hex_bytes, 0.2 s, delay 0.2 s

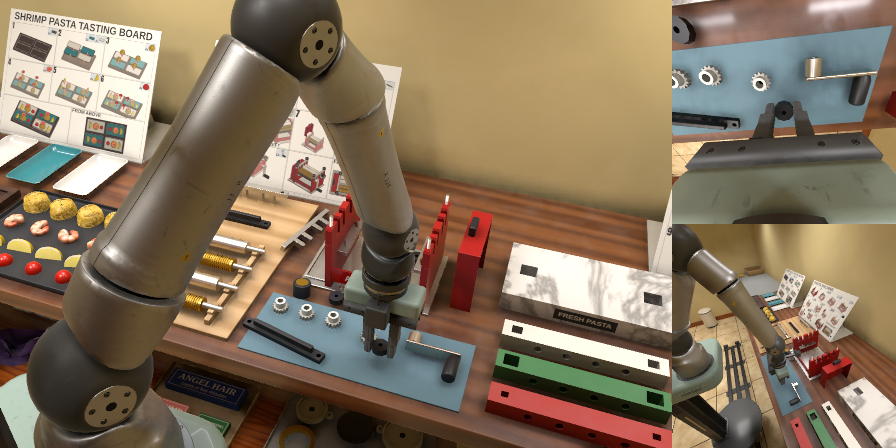R 81 740 703, 0 100 0, 94 0 -35, 26. Base. Camera 777, 1 59 81, 100 -2 0

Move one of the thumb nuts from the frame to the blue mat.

801801833800800800FFE800800800
